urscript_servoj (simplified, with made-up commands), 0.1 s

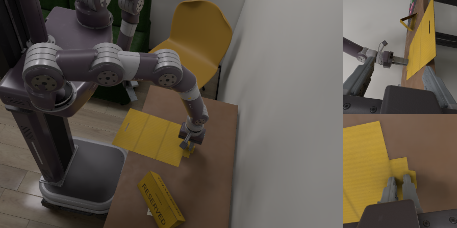R joints -18 86 -3 72 0 25 -65, 504 -45 13, 0 0 -100, 99 -12 0, 14. L joints 69 90 54 61 -125 -76 -110, 230 134 67, 52 -85 1, 0 -1 -100, 88. Torso joints 831. Base. Camera 411 -709 1083, 0 60 -80, 98 17 13
right: servoj([-0.3137, 1.5071, -0.0521, 1.2541, -0.0053, 0.4280, -1.1286])
right: rq_move(216)
left: servoj([1.1988, 1.5709, 0.9345, 1.0628, -2.1784, -1.3276, -1.9136])
left: rq_move(16)
set_torso([0.831])
set_base([0.000, 0.000, 0.0000])

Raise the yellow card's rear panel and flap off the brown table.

right: servoj([-0.3308, 1.4794, -0.0256, 1.3092, -0.0047, 0.3790, -1.1122])
left: servoj([1.0889, 1.7309, 0.8507, 0.9272, -2.1339, -1.3798, -1.8746])
left: rq_move(119)
set_base([0.000, 0.000, 0.0001])
